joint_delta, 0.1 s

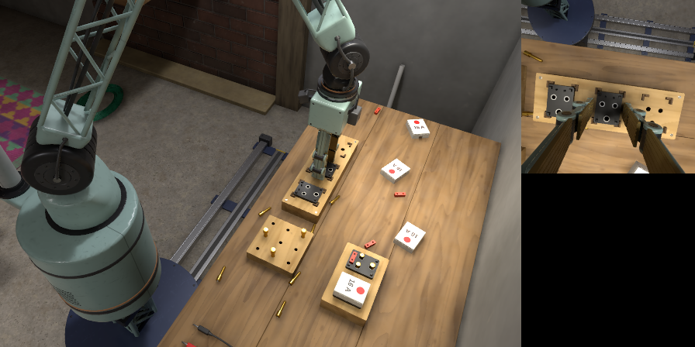R joints 50 27 122 1 32 -142, 426 -471 62, 0 1 -100, 100 2 0, 60. Torso joints 50. Base. Camera -319 -694 886, 58 32 -75, 49 -87 0

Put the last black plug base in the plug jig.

R500495498500506500500
